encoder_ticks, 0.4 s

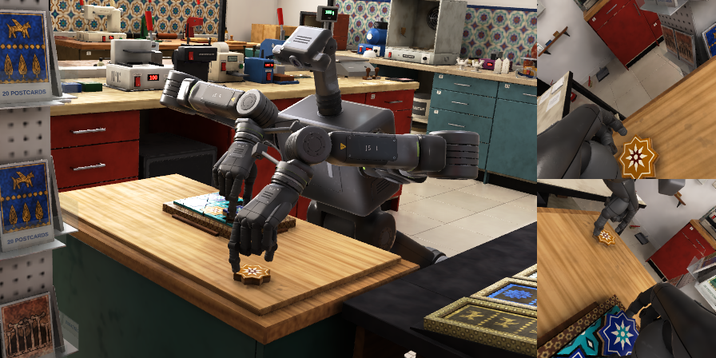R joints 129 6 -90 94 75 -75 70, 533 121 62, 0 0 -100, 92 39 0, 33, tips 15 13 124, 15 78 125, 7 45 63, -11 43 56, -22 42 51. L joints 135 52 -110 85 84 -61 37, 681 320 48, 0 0 -100, -100 -2 0, 43, tips 15 -7 124, 15 -87 126, 6 -43 74, -10 -40 66, -22 -39 59. Torso joints 88. Base. Camera 1459 1096 489, -69 -67 -26, -71 70 7
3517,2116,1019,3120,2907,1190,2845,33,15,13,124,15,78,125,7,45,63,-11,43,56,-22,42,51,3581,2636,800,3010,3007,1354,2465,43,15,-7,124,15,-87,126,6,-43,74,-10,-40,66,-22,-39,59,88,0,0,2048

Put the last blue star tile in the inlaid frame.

3516,2113,1000,3126,2896,1202,2857,34,15,12,124,15,79,125,7,45,63,-11,43,56,-21,41,52,3561,2642,795,3022,2988,1374,2479,37,15,-11,124,15,-84,126,6,-43,73,-10,-40,66,-21,-39,59,89,0,0,2048
